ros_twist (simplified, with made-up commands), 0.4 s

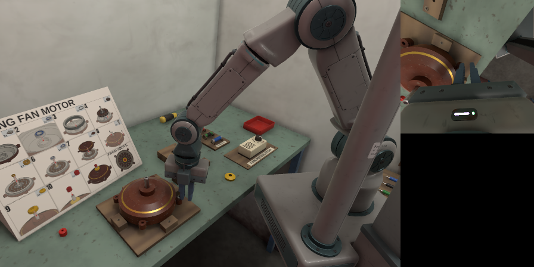R 125 444 63, 0 -1 -100, -34 -94 1, 12. Camera -415 515 590, 85 -16 -51, -16 -99 5

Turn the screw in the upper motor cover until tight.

twist: {linear: {x: -0.029, y: 0.003, z: 0.002}, angular: {x: 0.00, y: 0.00, z: 0.00}}
gripper: {position: 0.012}
